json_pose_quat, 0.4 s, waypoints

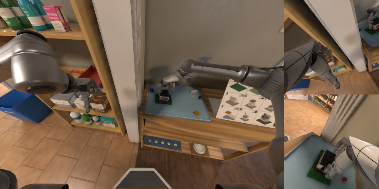R 632 -166 81, -9 3 -100, 16 99 2, 29, tips 15 19 122, 17 81 123, 7 48 68, -11 46 60. L 433 225 230, 0 0 -100, -100 0 0, 104, tips 9 10 133, 25 -112 135, 6 -113 135, -11 -113 131. Base. Camera 137 0 563, 70 0 -71, 0 -100 0
{"right": {"position": [0.632, -0.166, 0.081], "rotation": [0.045, -0.081, -0.996, -0.013], "gripper": 0.029, "thumb": [0.015, 0.019, 0.122], "index": [0.017, 0.081, 0.123], "middle": [0.007, 0.048, 0.068], "ring": [-0.011, 0.046, 0.060]}, "left": {"position": [0.433, 0.225, 0.230], "rotation": [0.001, 0.707, -0.707, -0.001], "gripper": 0.104, "thumb": [0.009, 0.010, 0.133], "index": [0.025, -0.112, 0.135], "middle": [0.006, -0.113, 0.135], "ring": [-0.011, -0.113, 0.131]}, "base": [0.000, 0.000, 0.000]}

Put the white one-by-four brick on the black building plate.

{"right": {"position": [0.632, -0.166, 0.089], "rotation": [0.046, -0.080, -0.996, -0.013], "gripper": 0.034, "thumb": [0.014, 0.016, 0.125], "index": [0.017, 0.086, 0.126], "middle": [0.007, 0.048, 0.074], "ring": [-0.011, 0.044, 0.067]}, "left": {"position": [0.432, 0.225, 0.230], "rotation": [0.000, 0.707, -0.707, 0.000]}}
